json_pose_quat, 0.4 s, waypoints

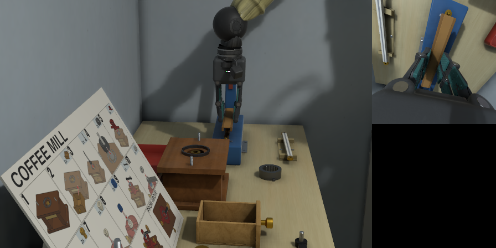R 599 -226 98, 0 0 -100, 100 0 0, 25. Camera 537 1150 504, 12 -95 -30, -99 -12 -1
{"arm": {"position": [0.599, -0.226, 0.098], "rotation": [0.001, 0.707, 0.707, 0.001], "gripper": 0.025}}

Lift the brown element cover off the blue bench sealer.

{"arm": {"position": [0.521, -0.227, 0.086], "rotation": [-0.002, 0.707, 0.707, 0.000], "gripper": 0.000}}
